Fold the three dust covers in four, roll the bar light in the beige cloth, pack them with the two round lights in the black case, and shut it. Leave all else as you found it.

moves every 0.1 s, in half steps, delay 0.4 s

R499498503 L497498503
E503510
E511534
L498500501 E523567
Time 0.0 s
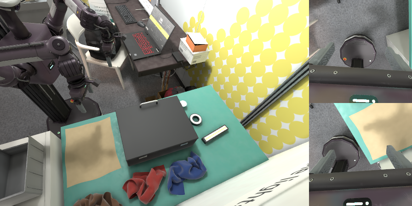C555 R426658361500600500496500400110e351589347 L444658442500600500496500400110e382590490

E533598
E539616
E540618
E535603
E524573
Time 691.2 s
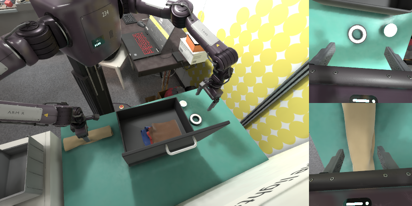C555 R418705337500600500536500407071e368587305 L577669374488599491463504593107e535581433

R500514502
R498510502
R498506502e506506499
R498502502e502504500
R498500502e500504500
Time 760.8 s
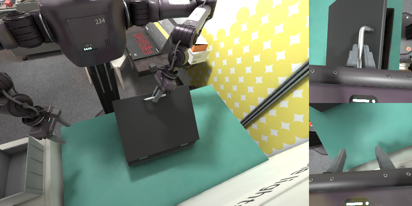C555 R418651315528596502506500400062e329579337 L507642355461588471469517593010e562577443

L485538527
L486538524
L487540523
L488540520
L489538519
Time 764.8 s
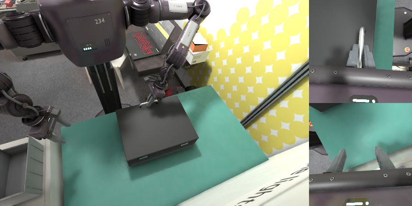C555 R418651315528596502506500400062e329578337 L500678374460587470469517593010e560587455

L501500502
hold
hold
hold
hold
hold
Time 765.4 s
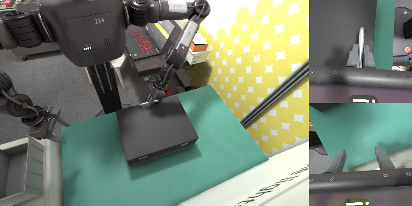C555 R418651315528596502506500400062e329578337 L500679374460587470469517593010e560587454

L501500502500500500520
hold
hold
hold
hold
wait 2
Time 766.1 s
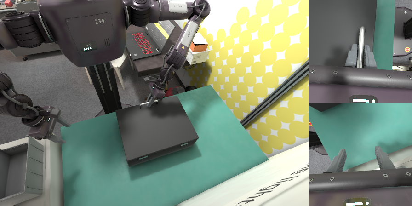C555 R418651315528596502506500400062e329578337 L501679374460587470469517593028e560587455

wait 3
L499498498
hold
hold
L500500500
hold
hold
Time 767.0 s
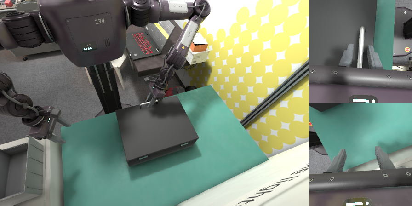C555 R418651315528596502506500400062e329579337 L501679373460587471469517593030e560587454

L498494507
L499490511500500500503
L503484513
L507478512500500500504
L509474511
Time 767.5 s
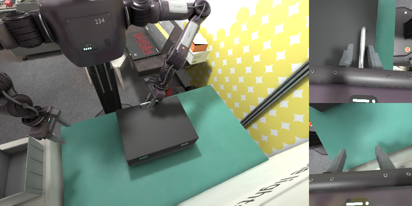C555 R418651315528596502506500400062e329579337 L501679373460587471469517593030e560587454

L513474510500500500506
L515472509
L515470509500500500513
L521466507
L526464505500500500513
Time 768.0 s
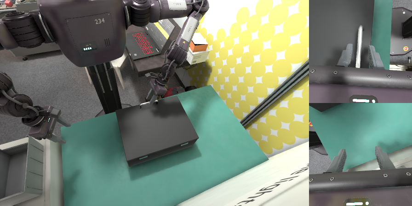C555 R418651315528596502506500400062e329579337 L502673376460587470468517593036e558585459

L533460500
L538458496500500500513
L539458495
L540458496500500500510
L540458499
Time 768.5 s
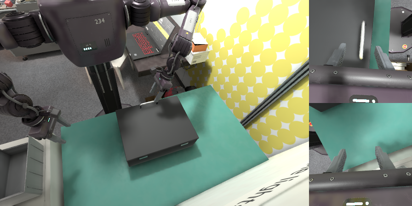C555 R418651315528596502506500400062e329578337 L509664377460587470468517593062e556583467

L537460502500500500508
L535460503
L535460503500500500508
L536460504
L535462506500500500504
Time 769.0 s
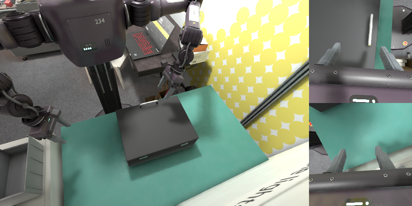C555 R418651315528596502506500400062e329578337 L520653376460587470468517593091e554582470

L528468506
L519478505
L510488503
hold
hold
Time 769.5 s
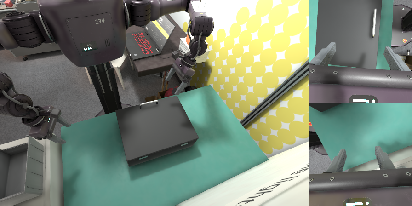C555 R418651315528596502506500400062e329578337 L530642377460587470468518593105e553582472

hold
hold
hold
hold
hold
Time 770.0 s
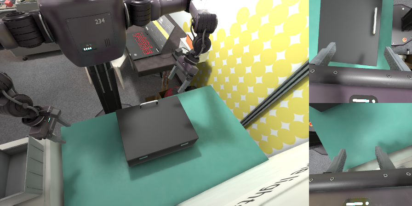C555 R418651315528596502506500400062e329578337 L532640377460587470468517593105e553582472

hold
hold
hold
hold
hold
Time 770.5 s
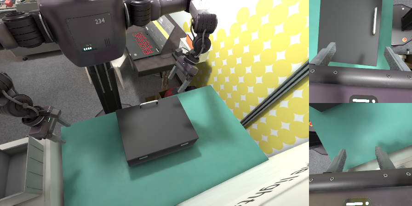C555 R418651315528596502506500400062e329578337 L532640377460587470468517593105e553582472

done
